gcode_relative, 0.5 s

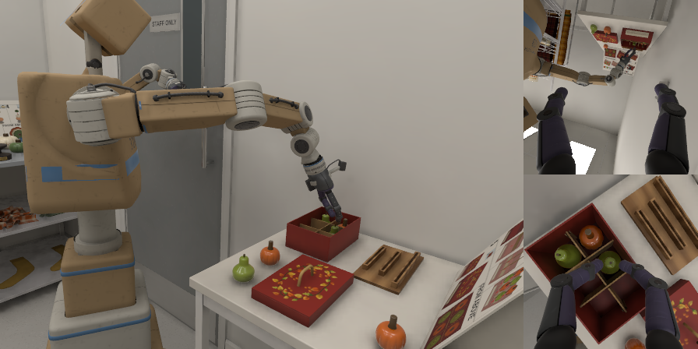R 630 -258 97, 43 -12 -89, -18 -98 5, 23, tips 0 -20 146, 0 20 147. L 334 265 366, 23 -91 -35, 91 32 -26, 126, tips 0 75 146, 0 -74 147. Base. Camera 45 -1024 450, 40 88 -25, 91 -40 5

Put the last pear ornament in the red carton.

T1 G91 G1 X-92.8 Y-25.1 Z15.6 A1.7 B5.4 C-0.8 S34.1
T1 M100 (thumb) 0.0 -6.5 0.1
T1 M100 (index) 0.0 4.9 0.1
T2 G91 G1 X-0.2 Y-0.4 Z0.2
